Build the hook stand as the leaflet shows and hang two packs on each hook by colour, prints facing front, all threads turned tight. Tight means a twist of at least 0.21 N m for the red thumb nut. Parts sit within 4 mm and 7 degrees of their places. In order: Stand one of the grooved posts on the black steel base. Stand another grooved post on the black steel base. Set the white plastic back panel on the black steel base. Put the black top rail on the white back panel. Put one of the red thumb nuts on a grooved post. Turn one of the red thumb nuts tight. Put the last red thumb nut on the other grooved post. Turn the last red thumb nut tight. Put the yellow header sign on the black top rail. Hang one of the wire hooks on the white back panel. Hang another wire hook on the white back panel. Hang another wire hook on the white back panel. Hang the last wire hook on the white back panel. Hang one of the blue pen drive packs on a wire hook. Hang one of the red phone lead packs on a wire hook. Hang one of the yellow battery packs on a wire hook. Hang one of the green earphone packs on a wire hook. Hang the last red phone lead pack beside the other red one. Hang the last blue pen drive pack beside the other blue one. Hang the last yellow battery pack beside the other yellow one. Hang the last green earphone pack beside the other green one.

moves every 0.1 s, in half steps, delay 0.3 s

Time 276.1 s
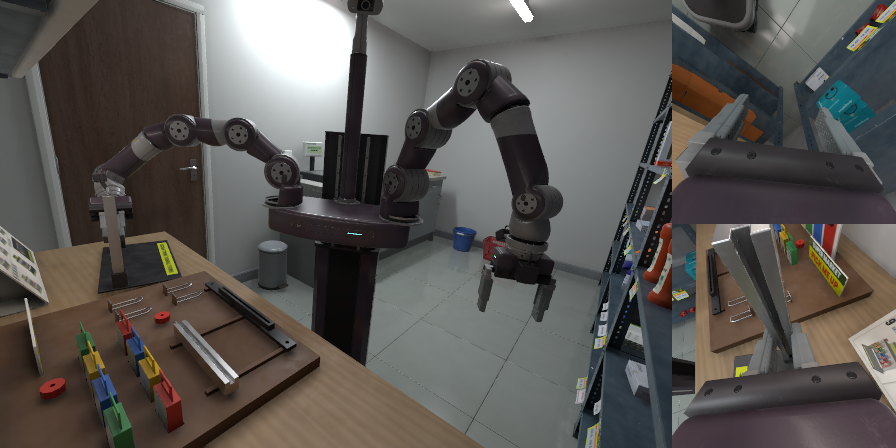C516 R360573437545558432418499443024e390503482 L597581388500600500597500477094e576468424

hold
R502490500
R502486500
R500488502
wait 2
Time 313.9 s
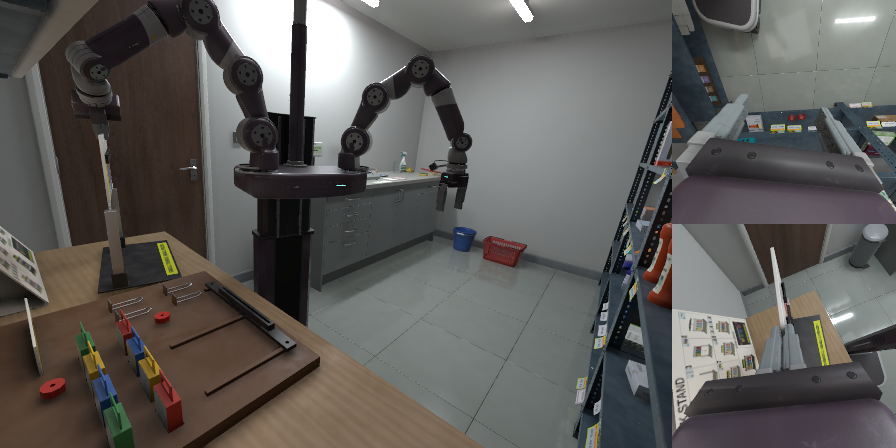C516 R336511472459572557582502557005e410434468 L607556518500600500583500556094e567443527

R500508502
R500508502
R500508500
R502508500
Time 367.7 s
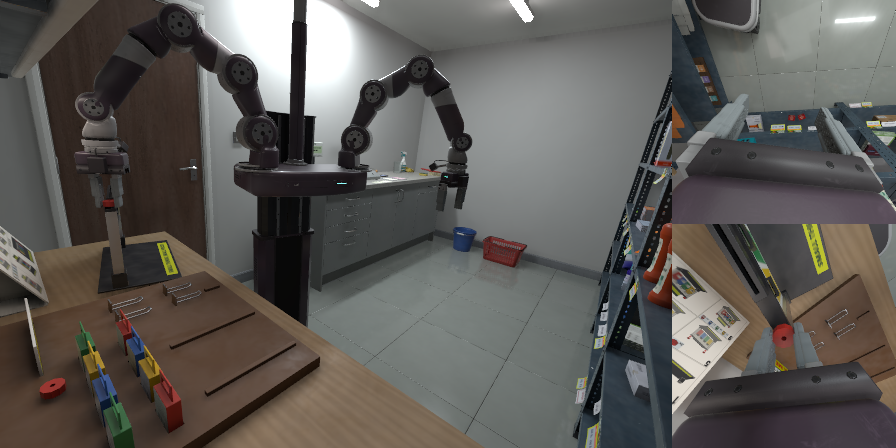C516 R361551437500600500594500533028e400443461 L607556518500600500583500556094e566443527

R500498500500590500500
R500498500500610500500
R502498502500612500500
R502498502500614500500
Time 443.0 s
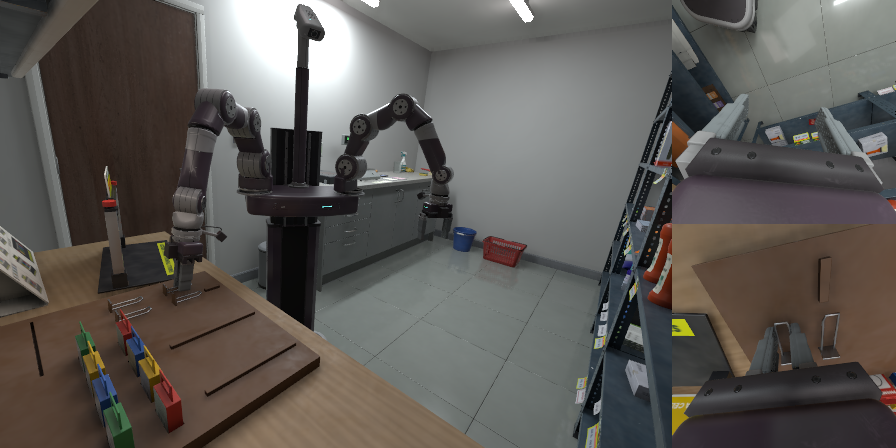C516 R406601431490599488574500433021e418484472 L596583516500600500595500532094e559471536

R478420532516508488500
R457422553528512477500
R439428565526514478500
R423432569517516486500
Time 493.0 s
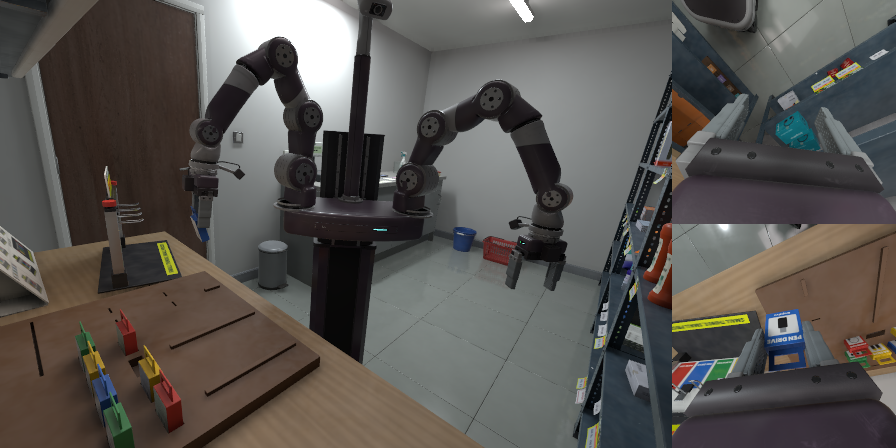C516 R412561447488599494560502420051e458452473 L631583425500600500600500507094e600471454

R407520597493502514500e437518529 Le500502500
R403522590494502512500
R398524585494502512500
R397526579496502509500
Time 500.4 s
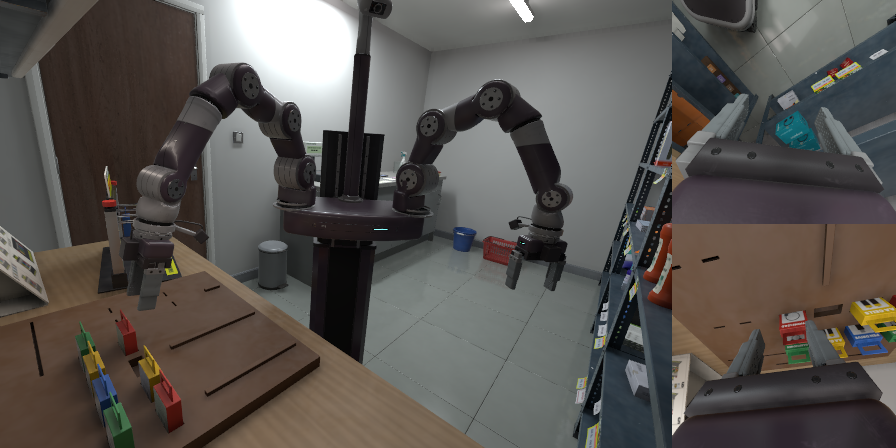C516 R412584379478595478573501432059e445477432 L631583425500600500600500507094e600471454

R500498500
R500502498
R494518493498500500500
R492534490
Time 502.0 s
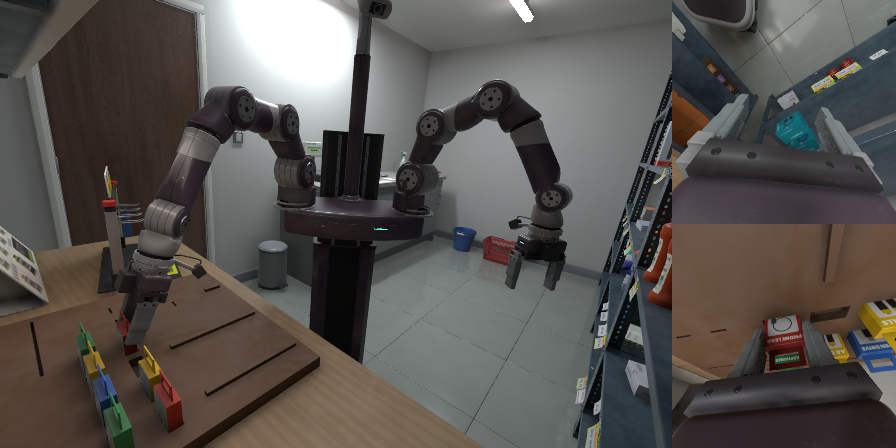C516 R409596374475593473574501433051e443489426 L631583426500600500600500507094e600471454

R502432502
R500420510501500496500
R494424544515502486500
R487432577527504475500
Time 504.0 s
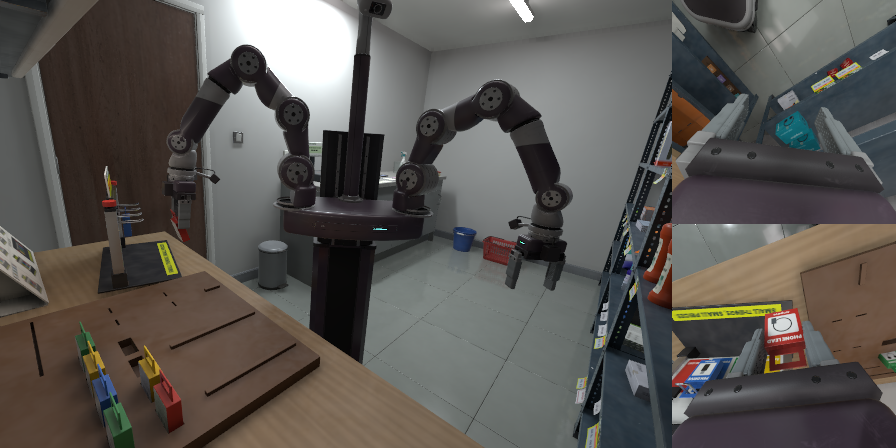C516 R392569463491599494566501425051e440458473 L631583426500600500600500507094e600471454

R423512595489506515500
R415510587491508512500
R405508579492508512500
R399508570492506512500
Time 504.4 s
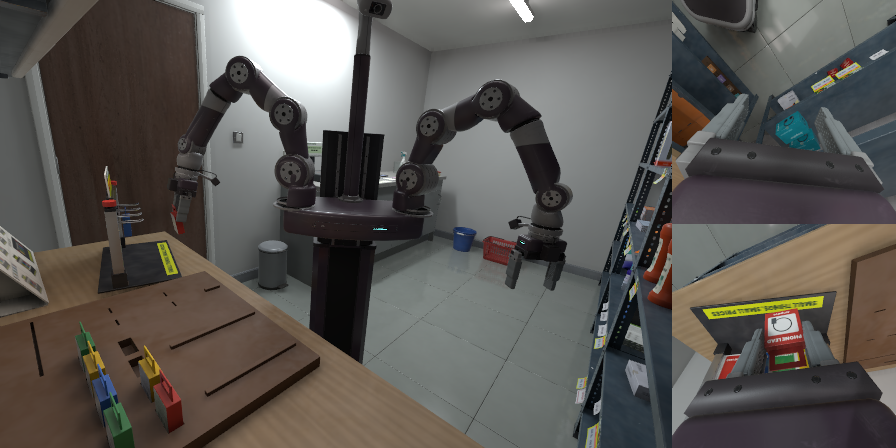C516 R378571485481597484563500422051e434462486 L631583426500600500600500507094e600471454

R398508558494506510500
R401504545
R422500518499504504500
R445498494
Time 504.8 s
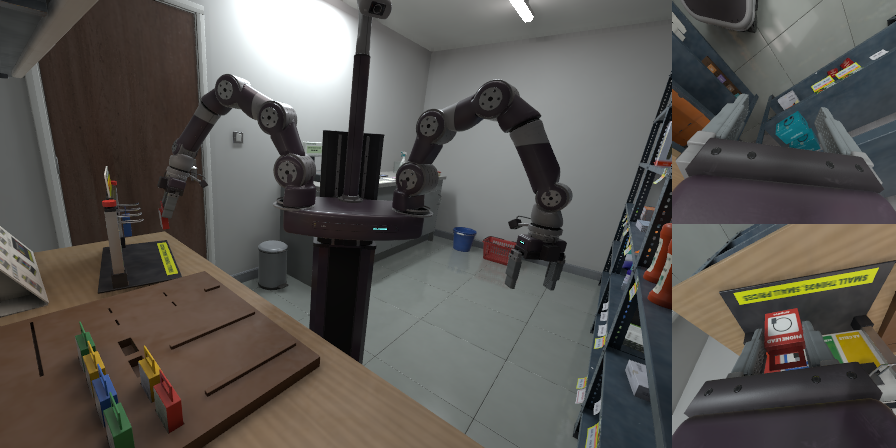C516 R353574503473594478559498419051e419476499 L631583426500600500600500507094e600471454

R473496488
hold
hold
hold
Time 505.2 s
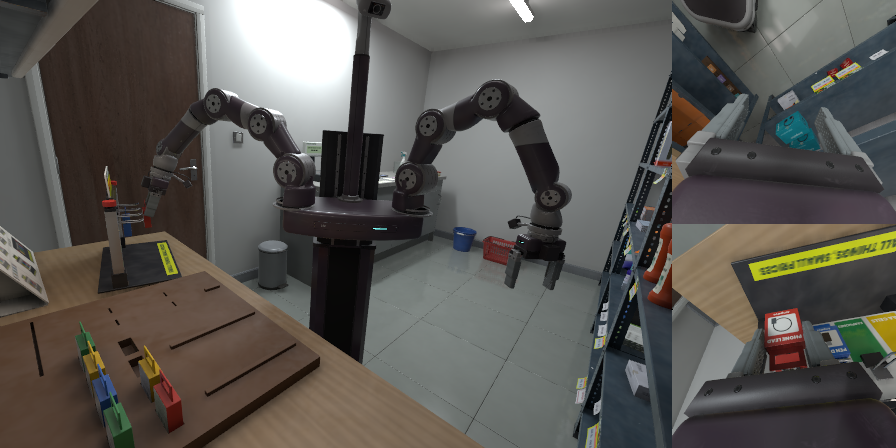C516 R341574504472593478558499418051e412482500 L631583426500600500600500507094e600471454

hold
hold
hold
hold
hold
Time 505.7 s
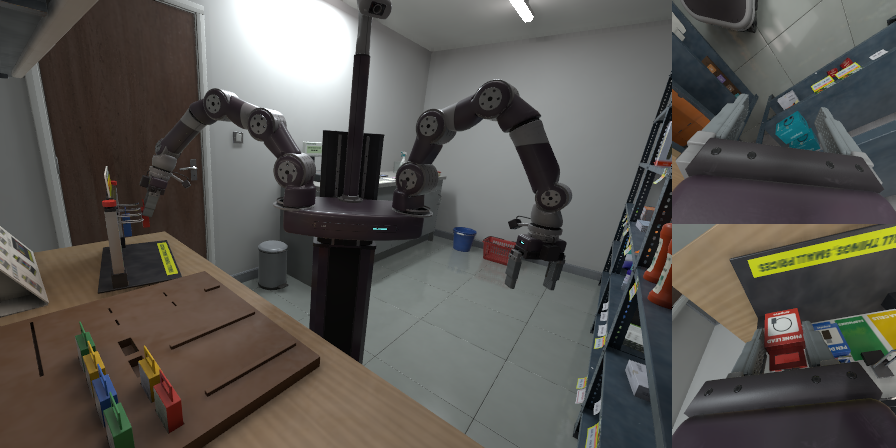C516 R341574504471593478558499418051e412482500 L631583426500600500600500507094e600471454

R488496494498500502500
R475494489497502503500
R472498484
R473500481
R476500483
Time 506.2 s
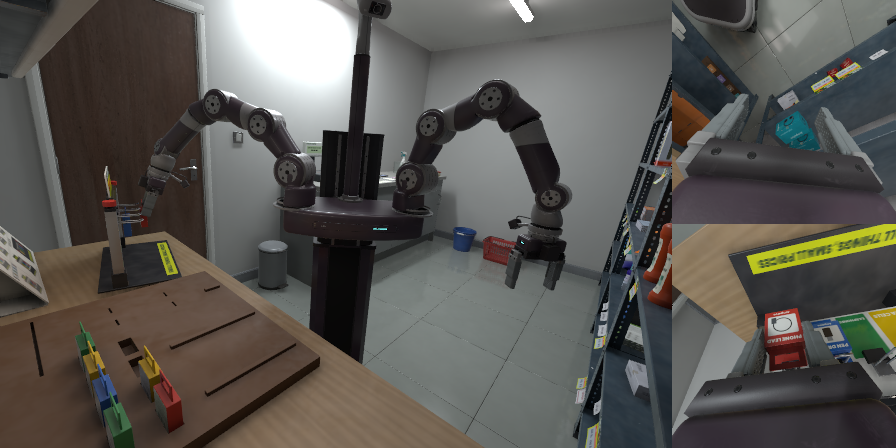C516 R339573503470593478557499418051e411483500 L631583426500600500600500507094e600471454

R478500483
R478500484
R480500486
R490502492
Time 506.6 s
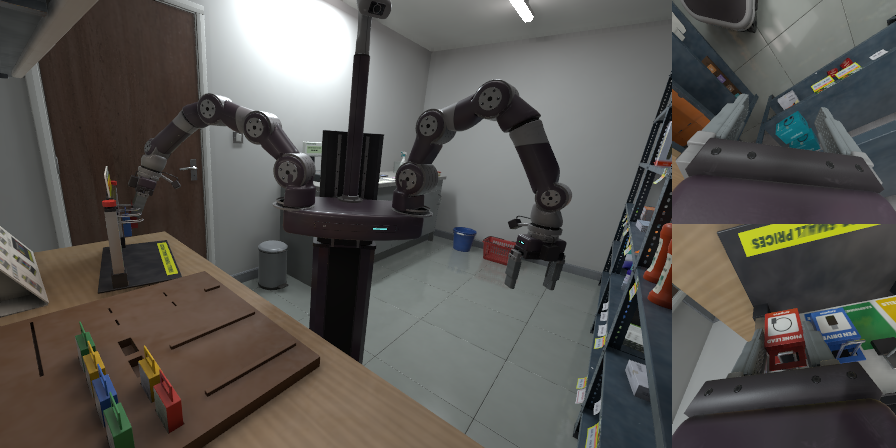C516 R332574499470593477557498418051e407487498 L631583426500600500600500507094e600471454

R497502497
hold
hold
R502498500500500500510
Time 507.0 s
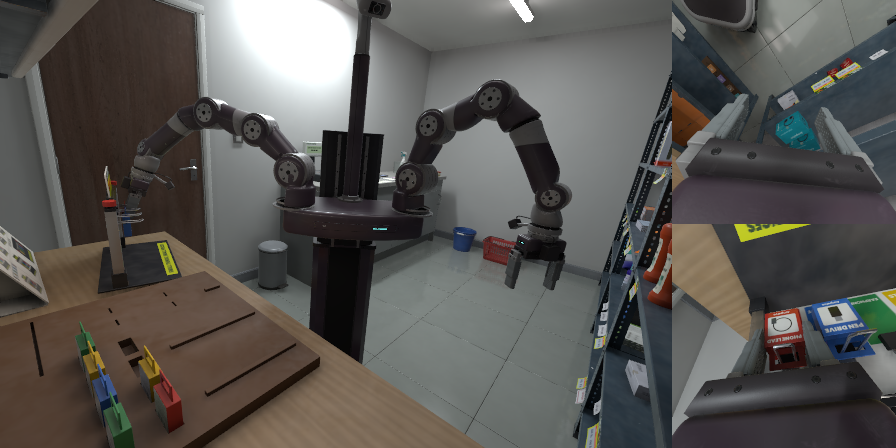C516 R329575497470593477557498418051e405489497 L631583426500600500600500507094e600471454

R502498500500500500508
hold
hold
hold
hold
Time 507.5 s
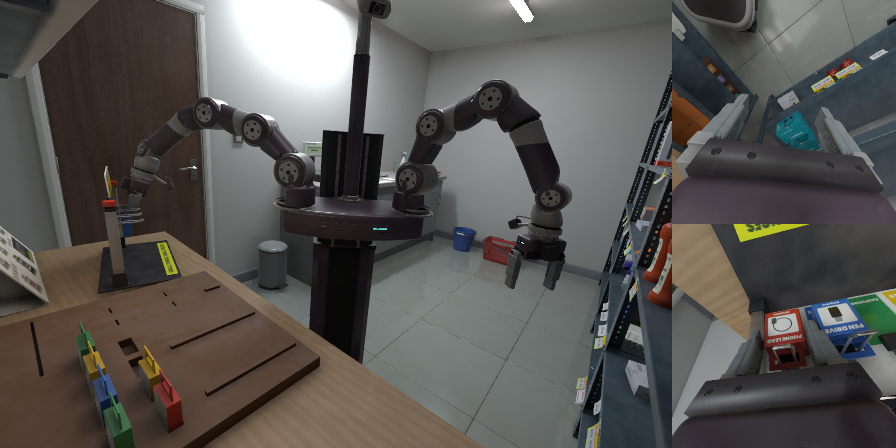C516 R329575497470593477557498418060e405489497 L631583426500600500600500507094e600471454

R512472508
R527446519
R554444531
R580454535
R598466509505498495500
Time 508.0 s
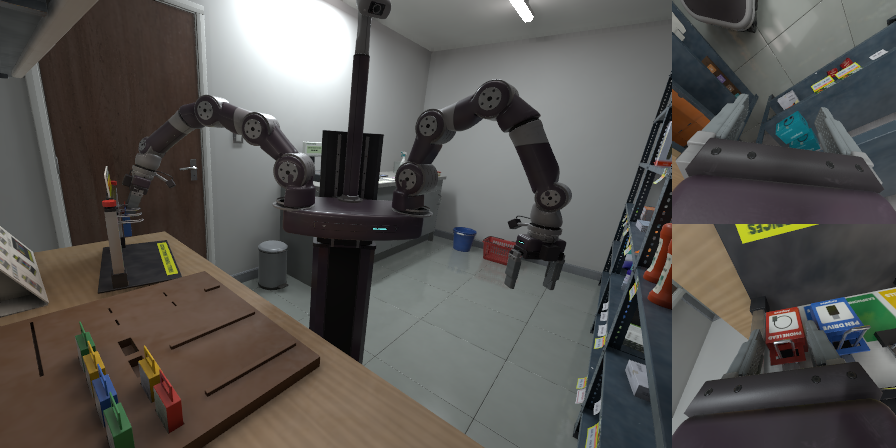C516 R332569498470592477557498418059e408485497 L631583426500600500600500507094e600471454

R608480471510496490500
R605492437513496485500
R596502417514496482500
R586508407516496482500
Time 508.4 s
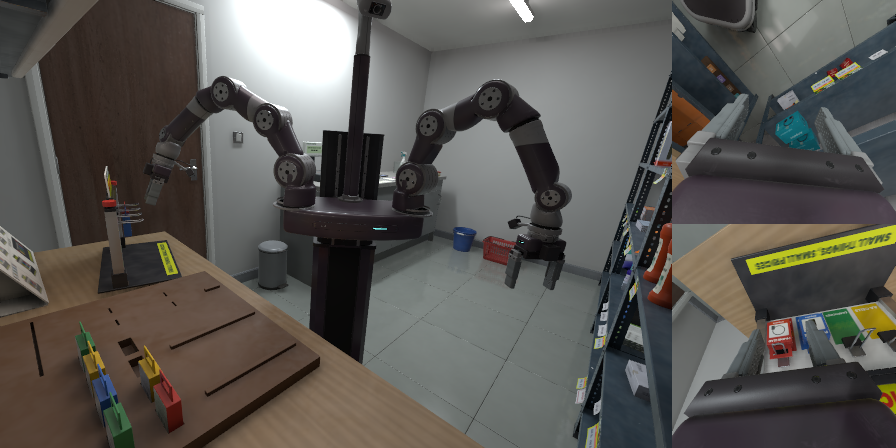C516 R351562500472594480558500418059e422470496 L631583426500600500600500507094e600471454

R578512400516496482500
R570514400514496482500
R567514399513496485500
R563514396511496485500
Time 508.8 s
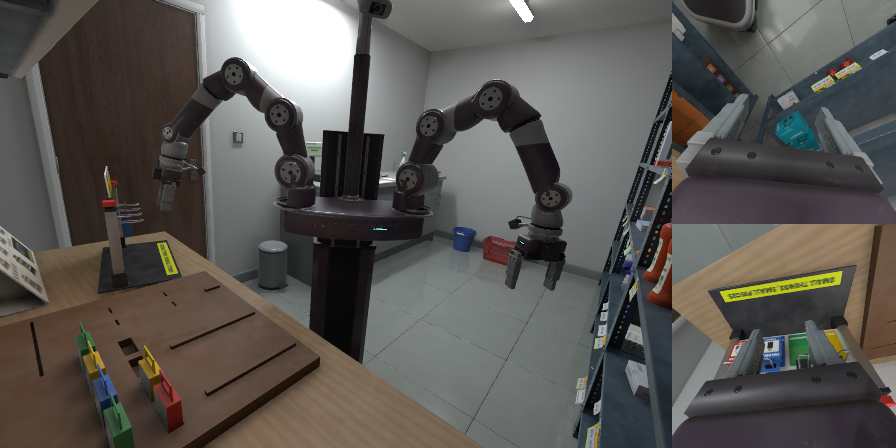C516 R369563484482598490559503420059e430463487 L631583426500600500600500507094e600471454

R562516392509496486500
R562518392509496486500
R560518392508496488500
R555518391506496490500
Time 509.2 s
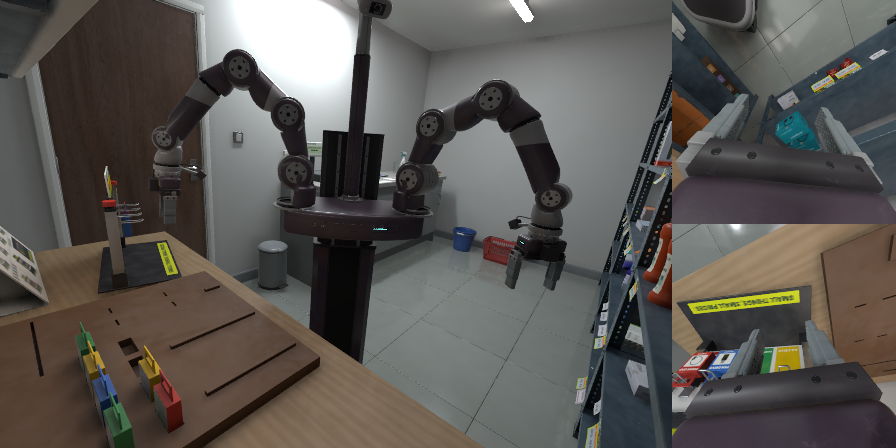C516 R385567458493600501562505422059e435462471 L631583426500600500600500507094e600471454

R553518392504496491500
R555518389501496494500
R555520389499496494500
R554520387497496497500
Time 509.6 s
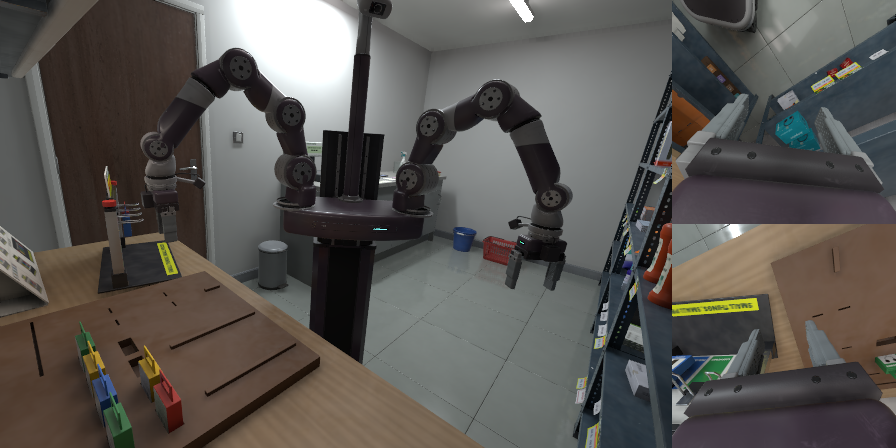C516 R396571438500600508564506424059e436464461 L631583425500600500600500507094e600471454

R554518387496494499500
R554518387492494500500
R555518389490496502500
R555516389487496507500
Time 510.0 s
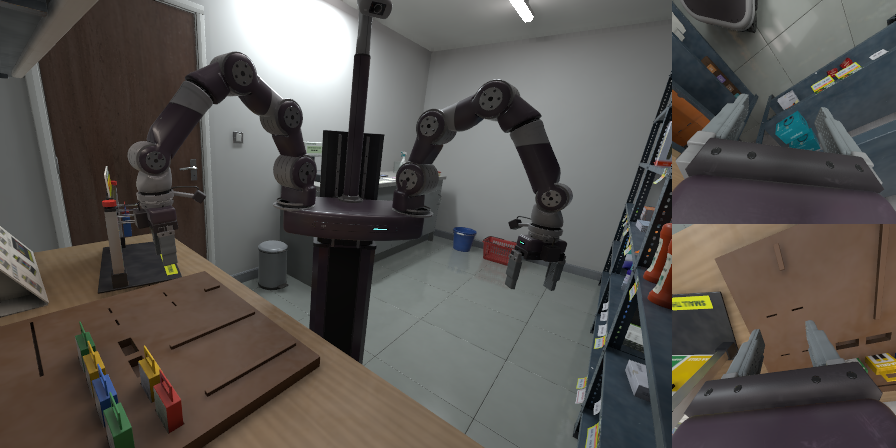C516 R407575413502600509567505426059e438469446 L631583425500600500600500507094e600471454

R555516389486496509500
R555516389482494512500
R557516389477494515500
R557514391472494521500
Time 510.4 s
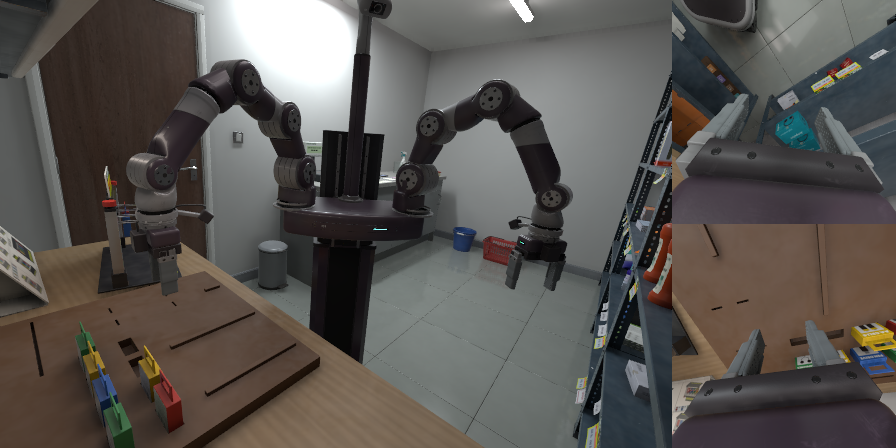C516 R420579389498600502569503428059e444475433 L631583425500600500600500507094e600471454

R556510395470494523500
R547506418474494520500
R534504443479496515500
R518500471487498507500
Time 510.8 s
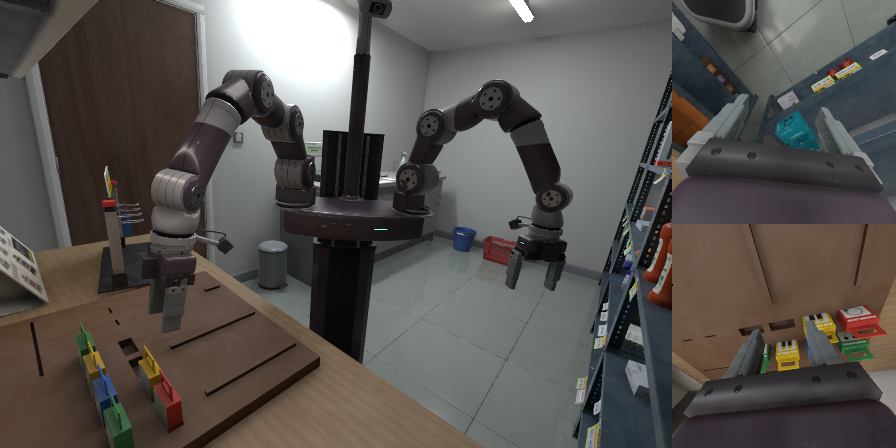C516 R433583362482597484572502431059e456482422 L631583425500600500600500507094e600471454

R506498490
hold
hold
hold
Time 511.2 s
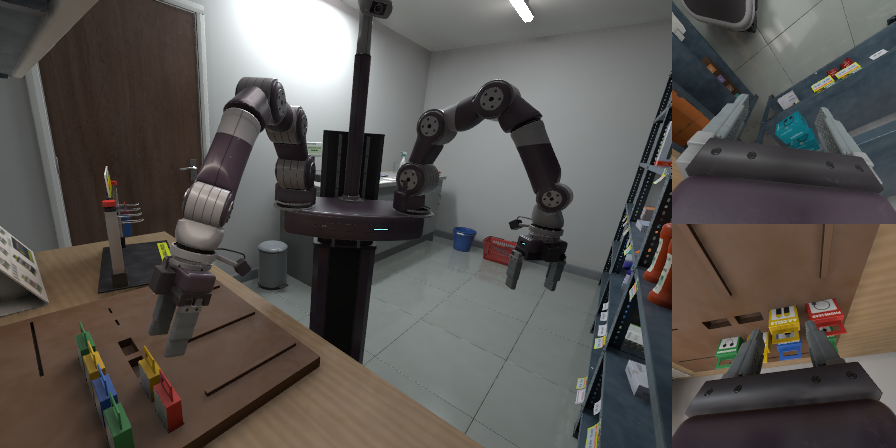C516 R438583354476594475573500432059e461484420 L631583425500600500600500507094e600471454

hold
R498500502
R497500505
hold
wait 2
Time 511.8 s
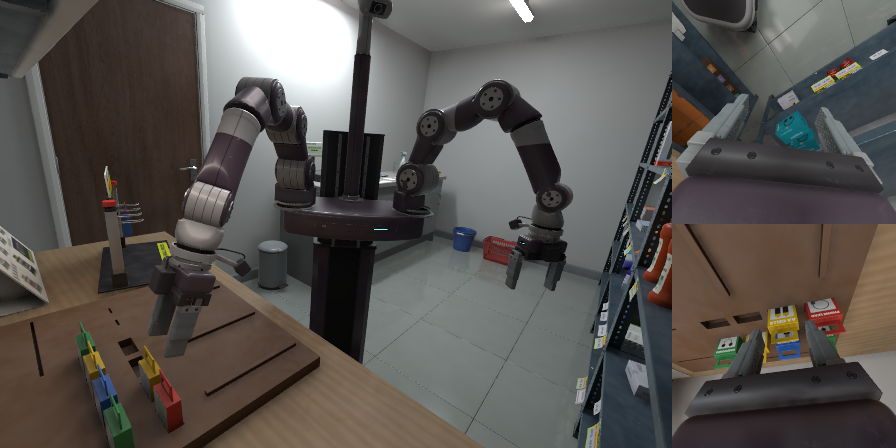C516 R438584354476594474574500432059e461484420 L631583425500600500600500507094e600471454

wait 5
R493518495
R488536491
R488542491
R490538490
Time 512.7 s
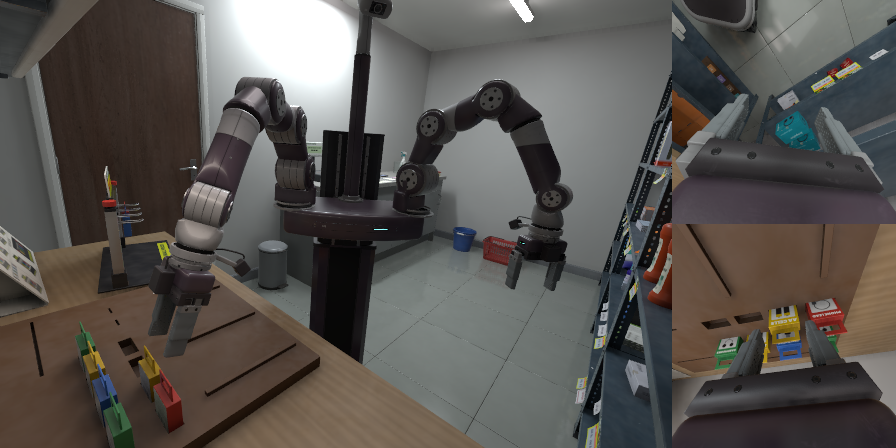C516 R438584354476594474574500432059e461484420 L631583425500600500600500507094e600471454

R490532492
R490526494
R495514497
R498504500
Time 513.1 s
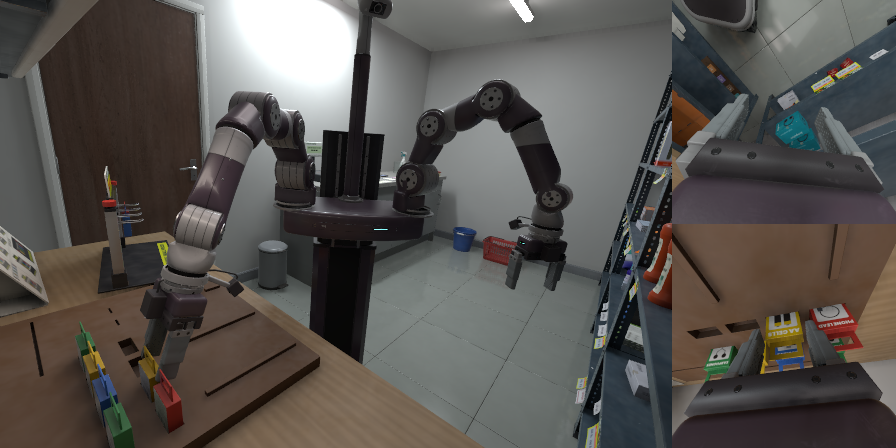C516 R435594351476594475573500432059e458493415 L631583425500600500600500507094e600471454

hold
R500498502500500502488
hold
hold
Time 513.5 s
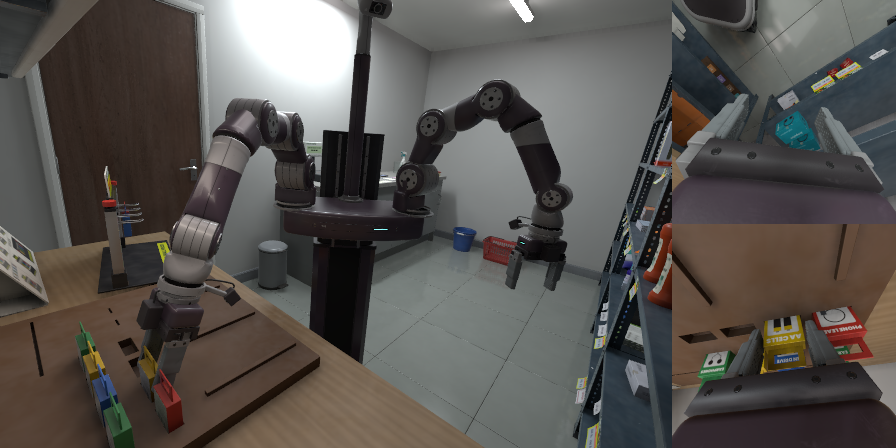C516 R434596350476594474573500432059e458495414 L631583425500600500600500507094e600471454

hold
R498500502500500498494
hold
R498500502500500500500
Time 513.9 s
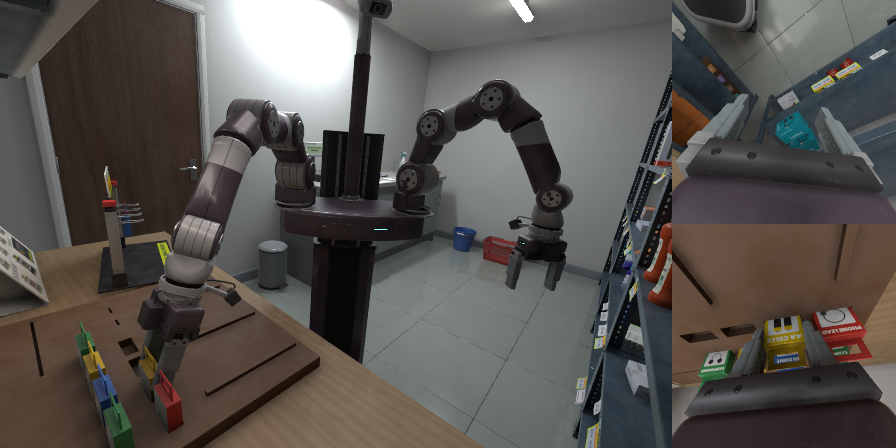C516 R434596350475594475573501432051e458495414 L631583425500600500600500507094e600471454

hold
hold
R500478502
R500454502
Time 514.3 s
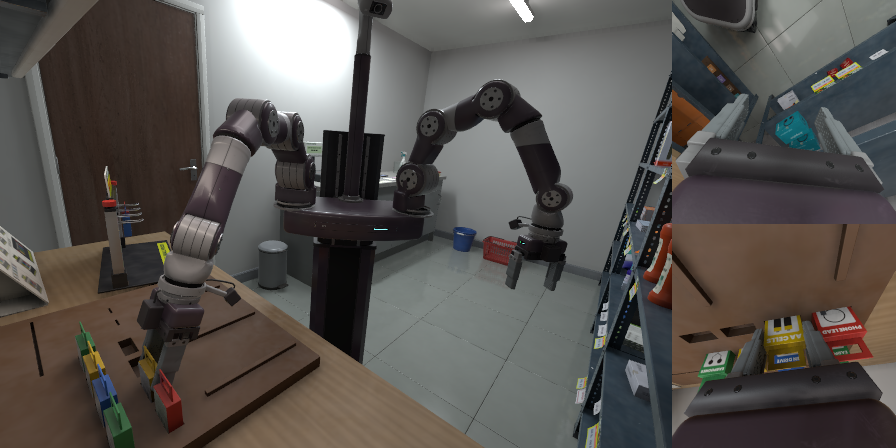C516 R434596350476594474574500432051e458495414 L631583425500600500600500507094e600471454

R498434502
R498424509502500498500
R490418529510502492500
R483414553517504486500
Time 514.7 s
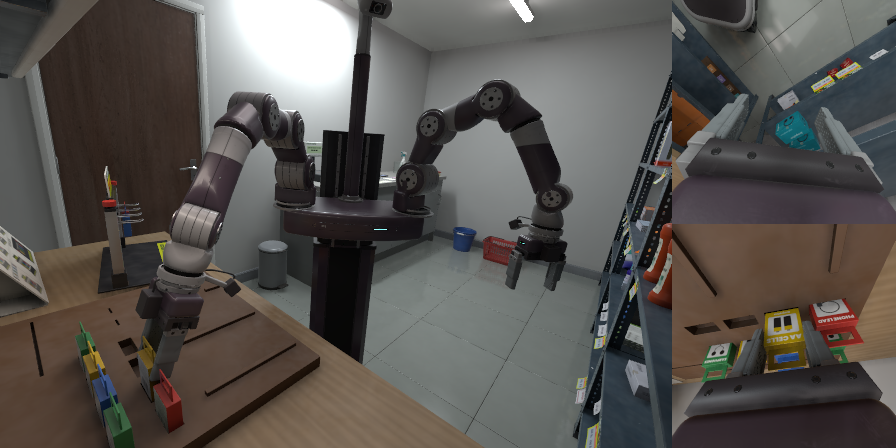C516 R434588350476594474574500432051e458489417 L631583425500600500600500507094e600471454

R478418577522506481500
R474422592524508480500
R474428602521508483500
R475434608516508488500
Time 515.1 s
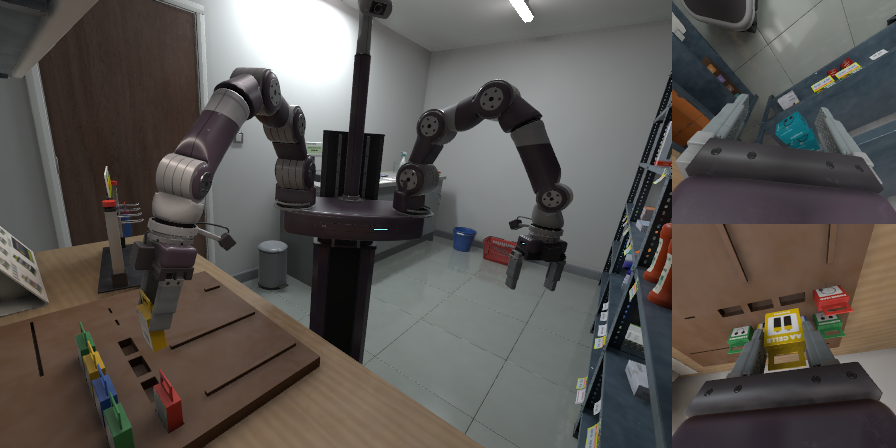C516 R432572359482597482572500431051e457480423 L631583425500600500600500507094e600471454

R474442611511506493500
R473450615506506499500
R469462618502508502500
R467474618499508506500
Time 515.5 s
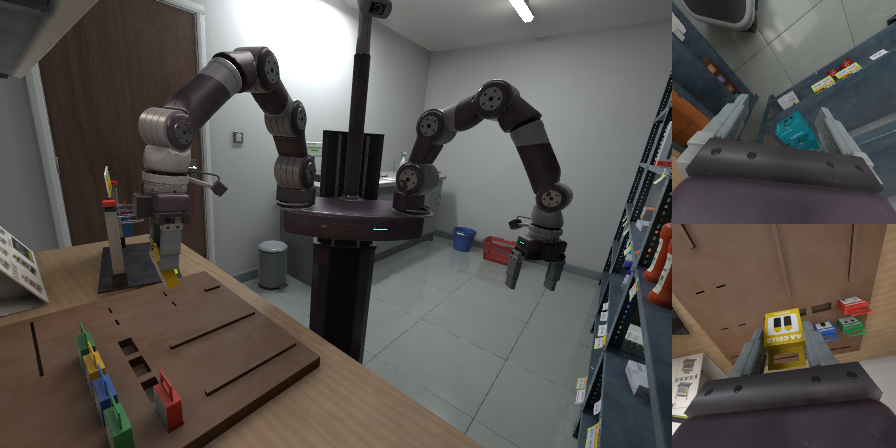C516 R426556383493600495569501427051e453464440 L631583425500600500600500507094e600471454

R463484617496506509500
R457494616494506510500
R452504613492506512500
R447514610491506512500
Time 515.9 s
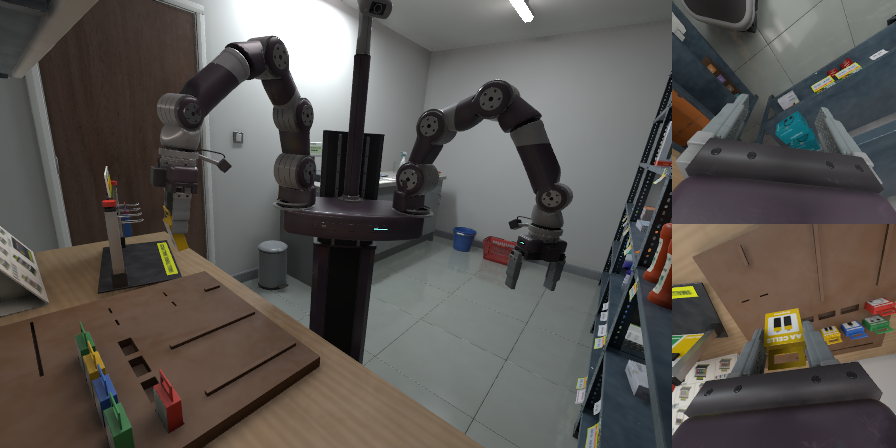C516 R418550408489599493565502424051e457455459 L631583425500600500600500507094e600471454

R440524606491506512500
R435532601492506512500
R431538594494506512500
R426544591494506510500
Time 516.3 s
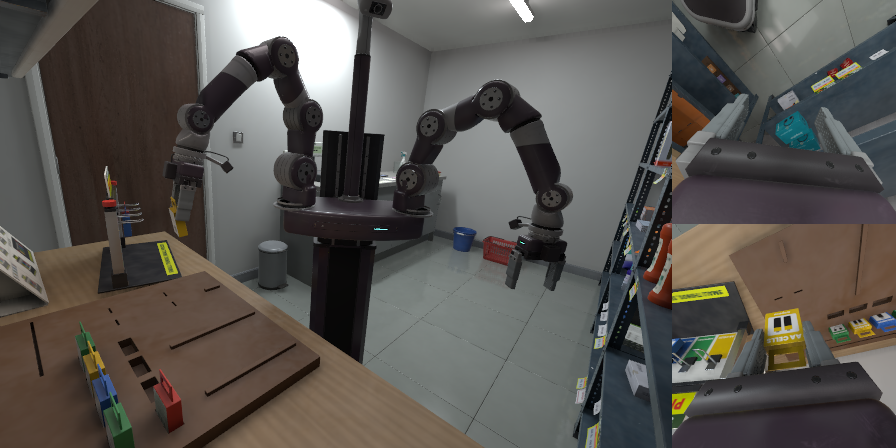C516 R409553429482597486562500422051e459453470 L631583426500600500600500507094e600471454

R423550585496504509500
R422554581497504507500
R421554575499504506500
R426550562501504504500
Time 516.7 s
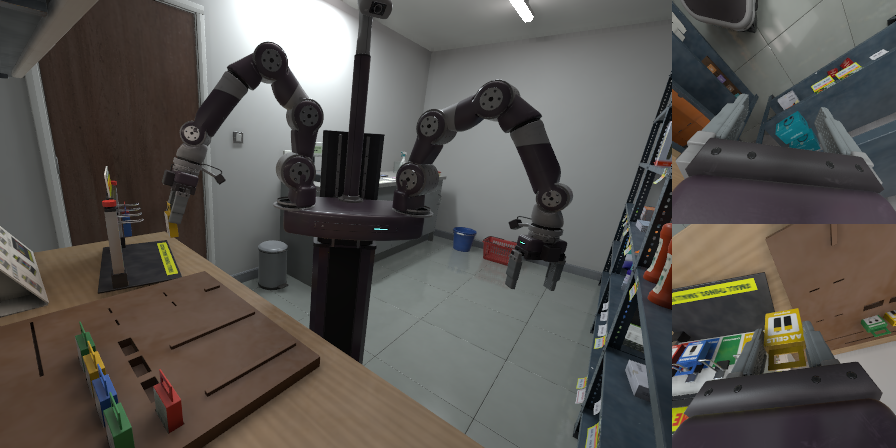C516 R393562448475595480559498420051e453456474 L631583426500600500600500507094e600471454

R437534531501504504500
R451516503
R474504494
hold
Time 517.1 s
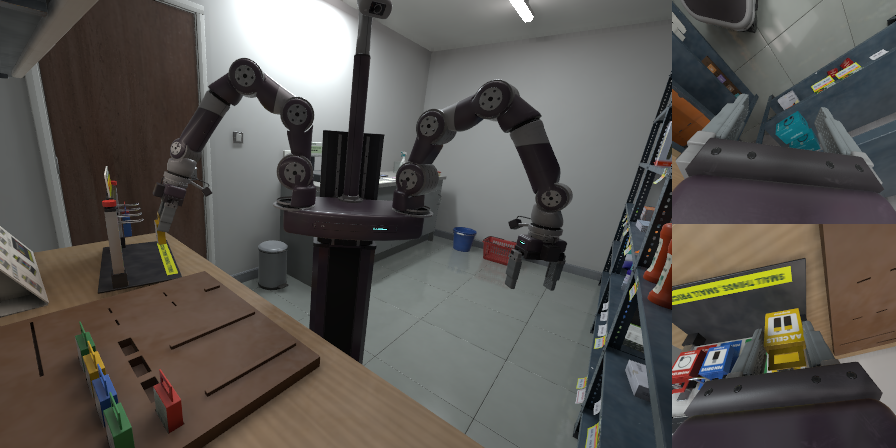C516 R377573461473594479558499418051e438465478 L631583426500600500600500507094e600471454

hold
R500500502
hold
hold
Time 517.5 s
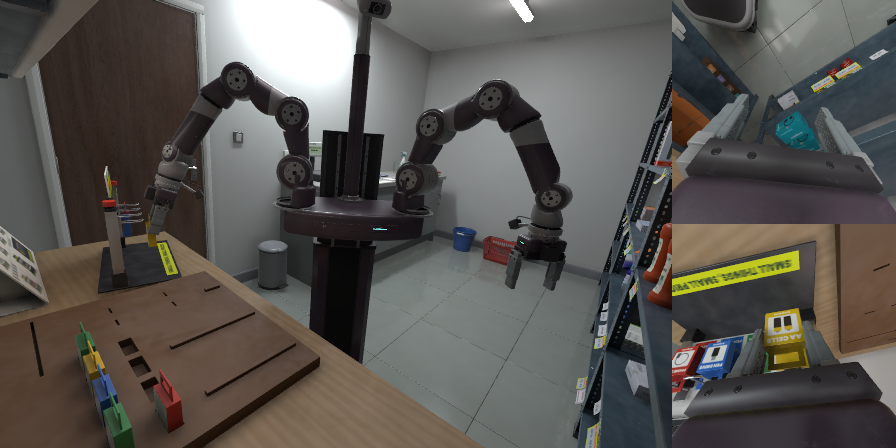C516 R372574460471594480557500418051e433468477 L631583425500600500600500507094e600471454

hold
hold
hold
R488496492
R478496484
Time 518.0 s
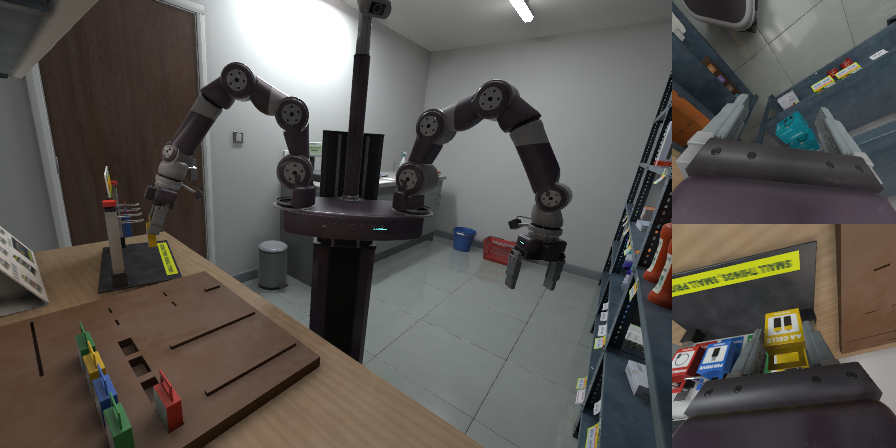C516 R371574460471594480557500418051e433468477 L631583426500600500600500507094e600471454

R473500481
R471502482
R471502482
R473500481
